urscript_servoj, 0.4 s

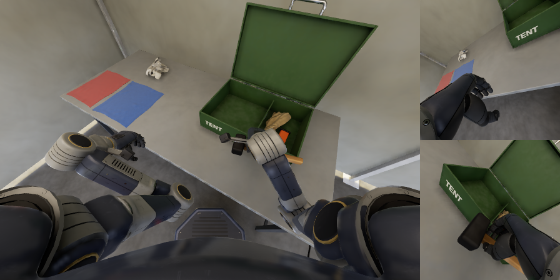R joints 37 21 -67 132 -12 -115 40, 381 -157 162, 1 -7 -100, 97 -26 2, 16, tips 16 35 124, 21 66 125, 4 66 125, -12 65 121, -28 63 110. L joints -36 28 77 132 2 -115 -53, 364 283 159, 0 0 -100, -99 15 0, 43, tips 15 -18 124, 21 -76 125, 4 -76 125, -13 -77 121, -28 -79 110. Torso joints 581. Base. Head 0 57. Camera 103 0 649, 54 0 -84, 0 -100 0
servoj([0.6500, 0.3582, -1.1776, 2.3005, -0.2065, -1.9988, 0.6907]) # right
rq_move(213) # right
set_thumb([0.016, 0.035, 0.124]) # right
set_index([0.021, 0.066, 0.125]) # right
set_middle([0.004, 0.066, 0.125]) # right
set_ring([-0.012, 0.065, 0.121]) # right
set_little([-0.028, 0.063, 0.110]) # right
servoj([-0.6263, 0.4964, 1.3436, 2.3021, 0.0274, -2.0061, -0.9235]) # left
rq_move(140) # left
set_thumb([0.015, -0.018, 0.124]) # left
set_index([0.021, -0.076, 0.125]) # left
set_middle([0.004, -0.076, 0.125]) # left
set_ring([-0.013, -0.077, 0.121]) # left
set_little([-0.028, -0.079, 0.110]) # left
set_torso([0.581])
set_base([0.000, 0.000, 0.0000])
set_head([0.0000, 0.9959])

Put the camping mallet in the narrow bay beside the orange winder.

servoj([0.8228, 0.4627, -1.0856, 2.3224, 0.1137, -1.9197, 0.4153]) # right
rq_move(252) # right
set_thumb([0.015, 0.065, 0.109]) # right
set_index([0.020, 0.047, 0.119]) # right
set_middle([0.004, 0.057, 0.122]) # right
set_ring([-0.012, 0.061, 0.119]) # right
servoj([-0.6261, 0.4963, 1.3441, 2.3024, 0.0283, -2.0067, -0.9239]) # left
set_index([0.021, -0.075, 0.125]) # left
set_little([-0.027, -0.078, 0.110]) # left
set_base([0.000, 0.000, 0.0002])
set_head([0.0030, 0.9943])
